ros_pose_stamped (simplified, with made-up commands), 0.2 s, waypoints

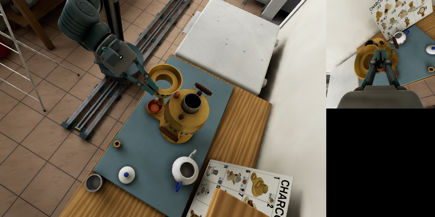R 650 -626 327, 88 -5 -48, -29 -84 -45, 3. Camera 746 -832 718, -10 39 -91, 88 47 11
pose: {position: {x: 0.6496, y: -0.6261, z: 0.3266}, orientation: {x: -0.822, y: 0.250, z: -0.497, w: 0.123}}
gripper: {position: 0.0029}

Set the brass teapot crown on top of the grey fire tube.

pose: {position: {x: 0.7105, y: -0.6168, z: 0.3486}, orientation: {x: -0.820, y: 0.250, z: -0.499, w: 0.125}}
gripper: {position: 0.0000}
